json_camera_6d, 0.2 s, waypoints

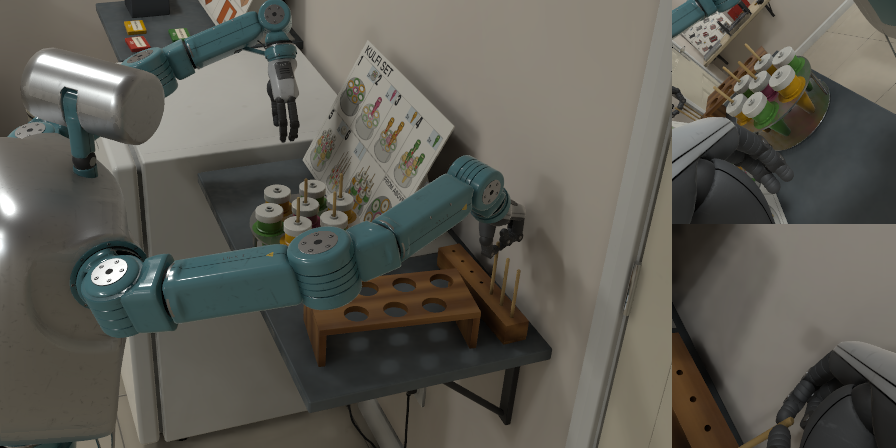R 276 50 1685, 1 82 57, 72 -40 57, 0, tips 18 36 106, 19 54 108, 7 43 70. L -112 -197 2039, -3 85 53, -31 -51 80, 54, tips 15 -12 124, 22 -81 125, 4 -81 125. Base. Camera 1055, 3 -85 -53
{"right": {"position": [0.276, 0.050, 1.685], "rotation": [-0.697, -0.400, 0.595, 0.717, -0.403, 0.569], "gripper": 0.000, "thumb": [0.018, 0.036, 0.106], "index": [0.019, 0.054, 0.108], "middle": [0.007, 0.043, 0.070]}, "left": {"position": [-0.112, -0.197, 2.039], "rotation": [-0.949, 0.139, -0.283, -0.314, -0.512, 0.800], "gripper": 0.054, "thumb": [0.015, -0.012, 0.124], "index": [0.022, -0.081, 0.125], "middle": [0.004, -0.081, 0.125]}, "base": [0.000, 0.000, 0.000]}

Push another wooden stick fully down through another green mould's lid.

{"right": {"position": [0.275, 0.022, 1.669], "rotation": [-0.698, -0.400, 0.595, 0.716, -0.403, 0.570], "gripper": 0.000, "thumb": [0.017, 0.038, 0.105], "index": [0.019, 0.052, 0.107], "middle": [0.006, 0.043, 0.070]}, "left": {"position": [-0.112, -0.197, 2.039], "rotation": [-0.949, 0.139, -0.283, -0.314, -0.512, 0.800], "gripper": 0.054, "thumb": [0.015, -0.011, 0.124], "index": [0.022, -0.081, 0.125], "middle": [0.004, -0.082, 0.125]}, "base": [0.000, 0.000, 0.000]}
